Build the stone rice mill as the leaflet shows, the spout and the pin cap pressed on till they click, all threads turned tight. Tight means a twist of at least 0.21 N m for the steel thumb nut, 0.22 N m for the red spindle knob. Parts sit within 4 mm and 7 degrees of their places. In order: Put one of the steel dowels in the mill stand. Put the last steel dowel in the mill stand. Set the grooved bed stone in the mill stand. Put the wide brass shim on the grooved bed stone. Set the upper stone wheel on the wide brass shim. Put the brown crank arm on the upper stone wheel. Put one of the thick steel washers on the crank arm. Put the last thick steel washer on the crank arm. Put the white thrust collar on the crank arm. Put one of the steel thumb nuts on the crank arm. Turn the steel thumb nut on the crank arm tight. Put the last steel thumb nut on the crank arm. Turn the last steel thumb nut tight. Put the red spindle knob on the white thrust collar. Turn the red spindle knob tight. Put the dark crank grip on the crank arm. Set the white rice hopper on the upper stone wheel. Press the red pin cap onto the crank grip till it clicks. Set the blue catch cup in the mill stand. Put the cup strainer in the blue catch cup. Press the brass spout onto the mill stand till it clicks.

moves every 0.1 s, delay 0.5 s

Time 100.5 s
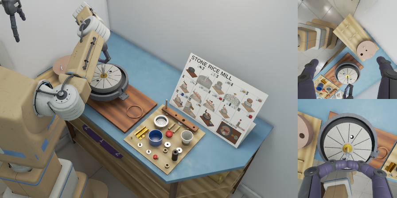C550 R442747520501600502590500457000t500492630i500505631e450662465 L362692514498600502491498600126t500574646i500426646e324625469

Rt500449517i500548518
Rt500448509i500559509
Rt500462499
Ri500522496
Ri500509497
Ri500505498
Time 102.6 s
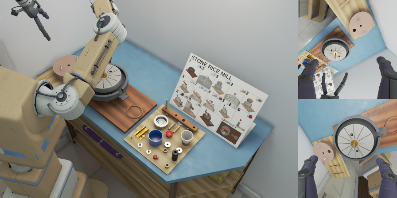C550 R448723522474595515521521405126t500425646i500574647e468653456 L393702531540590518472493596126t500574646i500426646e319638483

R505475500495520514500 L529509516504496484500
R503480500496514510500e496497501 L523507512503498488500
R501485499497509506500 L516504508502499492500
R499491498498505504500 L508502504
R498496498 L502500500
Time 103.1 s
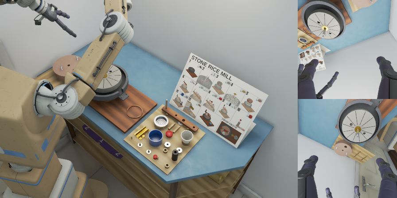C550 R452707525457587524464507407126t500425646i500574647e474649452 L413708542564571528461498592126t500574646i500426646e321654490

hold
hold
hold
hold
R497501497
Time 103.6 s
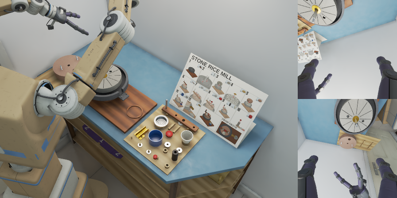C550 R454702525452584526452500412126t500425646i500574647e473647451 L420710546570565531460500592126t500574646i500426646e325661490

L497498498
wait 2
L498499498
B499499506
B497497519
B494495535
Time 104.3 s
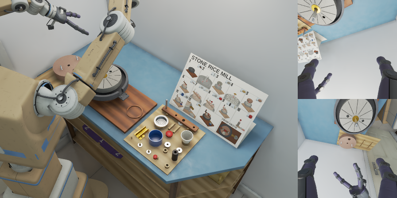C550 R453702525452584526453500412126t500425646i500574647e473648451 L420710546570564531460500592126t500574646i500426646e325661491

R497499496 B492493550
L497498497 B490491562
B490490568
B489489571
B490490566
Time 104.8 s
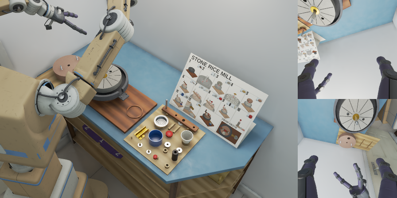C550 R448703528450584523457500410126t500425646i500574647e472648455 L414710547568565534455500589126t500574646i500426646e321661487

B491491558
B492493547
B495496529
B498498514
hold
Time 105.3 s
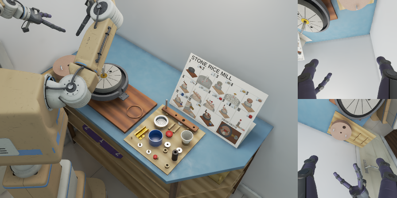C550 R420703538446584511480500402126t500425646i500574647e461648473 L382710548558564550435500576126t500574646i500426646e307661468

hold
hold
hold
hold
R499501497 L499501497
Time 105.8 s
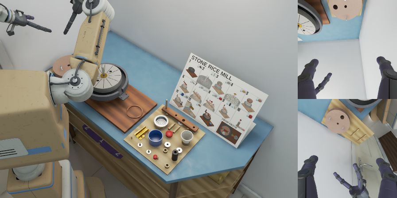C550 R409703540446584505490500401126t500425646i500574647e455648479 L370710547553564555428500569126t500574646i500426646e303661459

R499506497e496508501 L499506498e504512501
R499511497e497513501 L499511498e504519501
R499516497e497517501 L499515498e504523502
R499518497e498520502 L499518498e503524502
R499523496e499523502 L499523497e503527502
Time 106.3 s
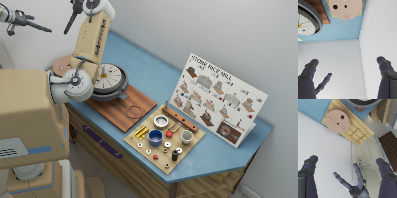C550 R409703540446584505490500401126t500425646i500574647e456648479 L370710547553564555428500569126t500574646i500426646e303661459

R499524496e499524502 L498524497e502528502
R499523497e498524502 L499523497e503527502
R498520497e496521502 L499519498e504524501
R499520497e496522502 L499519497e504524501
R499520497e496523502 L499520497e503525501
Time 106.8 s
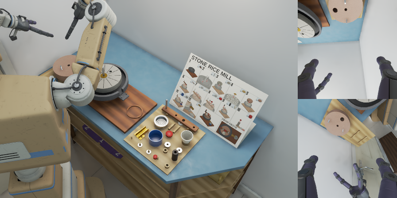C550 R409712540446584505490500401126t500425646i500574647e457656479 L370720547553565555428500570126t500574646i500426646e303672460

R499521497e496523502 L499521498e503526501
R499521497e497523502 L499521498e503526502
R499521497e497523502 L499521498e503525502
R499522497e497524503 L499522497e502526502
R499519497e496521502 L499519497e503523502
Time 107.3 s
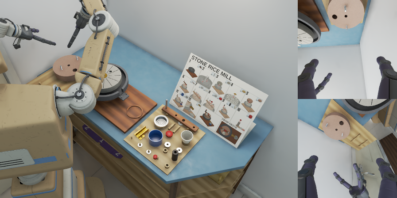C550 R409726540446584505490500401126t500425646i500574647e458668479 L370733547553564555428500569126t500574646i500426646e302685461

R499519498e496521502 L499518498e503522502
R499521497e497523503 L498520498e503524502
R499521497e497522503 L498520498e502524502
R499518497e497520502 L499518498e502522502
R499518497e496521502 L499519497e502523502
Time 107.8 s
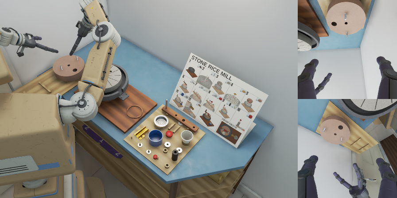C550 R409737540446584505490500401126t500425646i500574647e459680480 L370744547553565555428500570126t500574646i500426646e301698462

R499521497e497524503 L499521497e502526502
R499521498e497523503 L499521498e502525502
R499520498e498522503 L499520498e502524502
R500519497e497521503 L499519498e502523502
R499518497e497521503 L499518498e502523502
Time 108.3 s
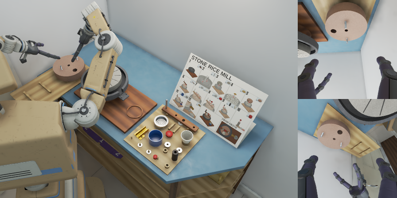C550 R409748540446584505490500401126t500425646i500574647e460691480 L370756547553565555428500569126t500574646i500426646e301710462

R499519497e497522503 L499519498e502524503
R499520497e498523503 L499519498e501525503
R499519498e497523503 L499518497e501524503
R499514498e495519503 L499513498e502521503
R499508497e495513503 L499508498e503515502
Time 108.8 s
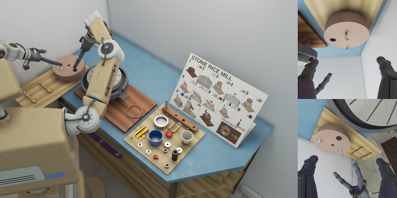C550 R409759540446584505490500401126t500425646i500574647e461703481 L370767547553565555428500569126t500574646i500426646e299722464

R499504497e496508502 Le504509500
hold
hold
R499499498
hold
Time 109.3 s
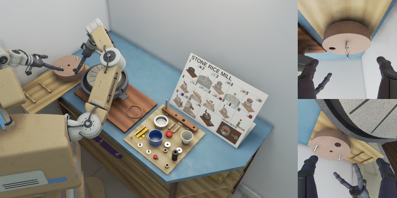C550 R409767540446584506490500401126t500425646i500574647e462712481 L370774547553565555428500569126t500574646i500426646e299733465

hold
R497505507 L500504498
R494512518 L500508498
R490519528 L500511499
R489520533 L500512499
R490518532 L500511499
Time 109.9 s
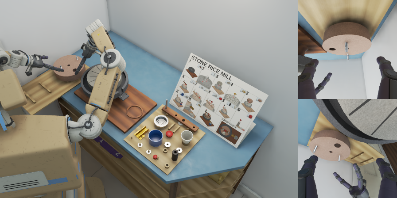C550 R409767540446584506490500401126t500425646i500574647e462713481 L370774547553564555428500569126t500574646i500426646e299734465

R492516525 L500508498
R496515513 L500506497
R498513504501501500500 L500504498
R499507499e502506501 L499501498
hold
